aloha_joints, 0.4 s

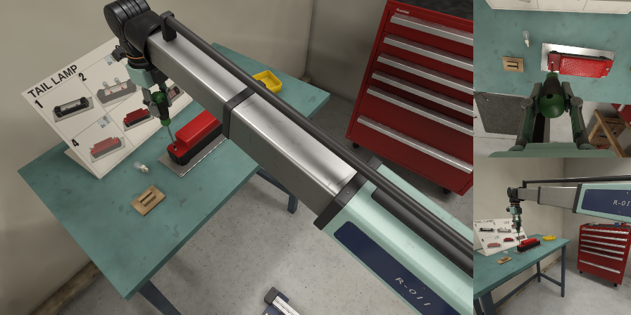R joints 3 101 182 182 0 -101 168, 858 -44 224, 0 0 -100, 16 -99 0, 32. Torso joints 667. Base. Camera 298 238 733, 46 -43 -78, -74 -67 -7
[0.054, 1.760, 0.182, 0.182, -0.001, -1.763, 2.927, 0.34, 0.667, 0.000, 0.000, 0.000]

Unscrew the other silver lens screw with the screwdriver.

[0.054, 1.756, 0.182, 0.182, -0.001, -1.758, 2.935, 0.19, 0.667, 0.000, 0.000, 0.000]
